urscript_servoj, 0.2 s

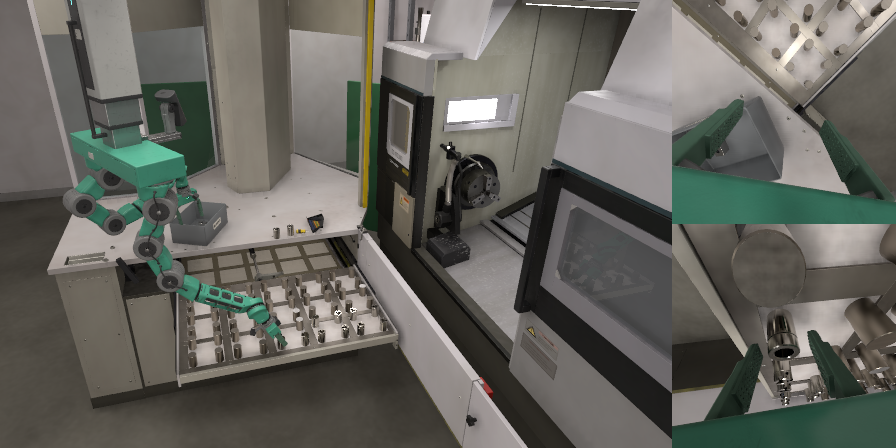R joints 33 -23 31 55 23 -42 -13, 369 -443 43, 45 -15 -88, 31 95 0, 59. L joints -2 -55 82 91 124 150 -150, 344 204 454, 8 -9 -99, -100 4 -9, 104. Torso joints 484. Base. Camera -730 -1846 1497, 65 63 -44, 70 -72 0
servoj([0.5820, -0.4067, 0.5346, 0.9683, 0.4033, -0.7320, -0.2229]) # right
rq_move(110) # right
servoj([-0.0299, -0.9525, 1.4296, 1.5940, 2.1605, 2.6200, -2.6233]) # left
rq_move(0) # left
set_torso([0.484])
set_base([0.000, 0.000, 0.0000])

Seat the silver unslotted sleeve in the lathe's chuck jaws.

servoj([0.5821, -0.4075, 0.5348, 0.9688, 0.4032, -0.7323, -0.2225]) # right
rq_move(207) # right
